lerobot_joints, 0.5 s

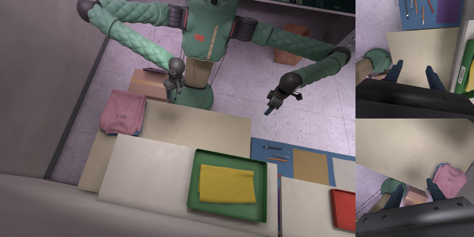R joints 128 43 -113 125 -75 76 37, 625 -121 472, 17 0 -99, 62 -78 11, 60. L joints 114 72 -92 121 100 -98 -58, 632 398 525, 17 0 -99, 94 -29 16, 60. Torso joints 731. Camera 1160 -26 1434, -38 -4 -93, -20 98 4
{"right_j1.pos": 127.9, "right_j2.pos": 43.0, "right_j3.pos": -113.5, "right_j4.pos": 125.0, "right_j5.pos": -75.2, "right_j6.pos": 75.8, "right_j7.pos": 37.0, "right_grip.pos": 55, "left_j1.pos": 114.0, "left_j2.pos": 72.1, "left_j3.pos": -91.6, "left_j4.pos": 120.7, "left_j5.pos": 99.7, "left_j6.pos": -97.9, "left_j7.pos": -57.7, "left_grip.pos": 55, "t1.pos": 730.7}

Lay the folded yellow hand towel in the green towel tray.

{"right_j1.pos": 127.4, "right_j2.pos": 48.6, "right_j3.pos": -117.7, "right_j4.pos": 131.3, "right_j5.pos": -79.1, "right_j6.pos": 74.1, "right_j7.pos": 45.9, "right_grip.pos": 55, "left_j1.pos": 112.4, "left_j2.pos": 76.1, "left_j3.pos": -91.8, "left_j4.pos": 125.6, "left_j5.pos": 99.7, "left_j6.pos": -97.2, "left_j7.pos": -59.1, "left_grip.pos": 55, "t1.pos": 731.7}
